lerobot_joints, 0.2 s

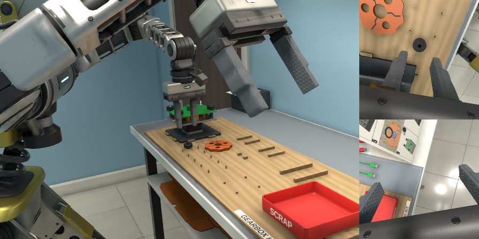R joints 126 70 -96 88 -110 102 -123, 470 -513 288, 37 -41 -83, -74 -67 0, 110. L joints 116 29 -113 106 109 -75 -4, 409 95 87, -1 0 -100, -96 -28 0, 34. Torso joints 303. Base. Camera 328 -906 378, 6 96 -27, 99 -9 -8
{"right_j1.pos": 125.7, "right_j2.pos": 70.2, "right_j3.pos": -96.1, "right_j4.pos": 87.8, "right_j5.pos": -109.9, "right_j6.pos": 101.7, "right_j7.pos": -123.3, "right_grip.pos": 100, "left_j1.pos": 115.6, "left_j2.pos": 29.0, "left_j3.pos": -113.3, "left_j4.pos": 106.1, "left_j5.pos": 109.4, "left_j6.pos": -75.1, "left_j7.pos": -3.7, "left_grip.pos": 31, "t1.pos": 302.8, "forward.pos": 0.0, "left.pos": 0.0, "turn_left.pos": 0.0}

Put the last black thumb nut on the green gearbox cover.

{"right_j1.pos": 125.6, "right_j2.pos": 70.3, "right_j3.pos": -96.1, "right_j4.pos": 87.9, "right_j5.pos": -109.9, "right_j6.pos": 101.6, "right_j7.pos": -123.2, "right_grip.pos": 100, "left_j1.pos": 115.0, "left_j2.pos": 28.5, "left_j3.pos": -114.9, "left_j4.pos": 106.3, "left_j5.pos": 108.5, "left_j6.pos": -73.0, "left_j7.pos": -3.3, "left_grip.pos": 31, "t1.pos": 303.7, "forward.pos": 0.0, "left.pos": 0.0, "turn_left.pos": 0.0}
